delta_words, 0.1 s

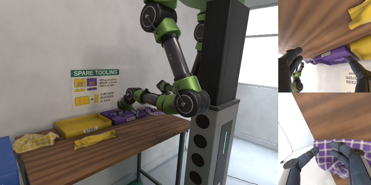R 271 455 1467, 0 100 0, -90 0 -44, 27, tips 0 -22 145, 12 21 147, -12 21 147. L -63 366 1010, 11 78 62, -99 1 16, 110, tips 0 64 146, 12 -63 147, -12 -63 147. Base. Camera 1344, 1 21 98, 100 -4 0

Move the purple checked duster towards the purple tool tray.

R right 1 down 3 tipaway 0 close 1t500500501i500500500m500500500 L right 4 down 1 near 4 tipaway 1 ccw 1 open 1t500500500i500500500m500500500 B500500500
